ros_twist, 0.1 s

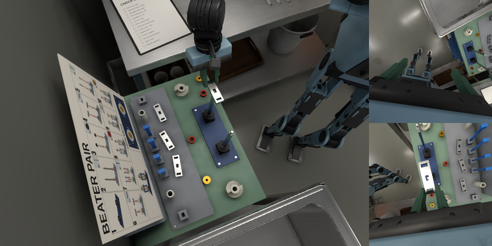R 269 -537 1020, 22 20 -96, 67 -75 0, 24. L 361 -62 1255, 0 0 -100, 0 -100 0, 110. Base. Camera 622 -480 1629, -31 -13 -94, -34 94 -1

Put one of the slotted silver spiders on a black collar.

right_twist: {linear: {x: 0.001, y: -0.005, z: -0.048}, angular: {x: 0.00, y: 0.00, z: 0.00}}
right_gripper: {position: 0.000}
left_twist: {linear: {x: 0.000, y: 0.000, z: 0.000}, angular: {x: 0.00, y: 0.00, z: 0.00}}
left_gripper: {position: 0.110}
cmd_vel: {linear: {x: 0.000, y: 0.000}, angular: {z: 0.00}}
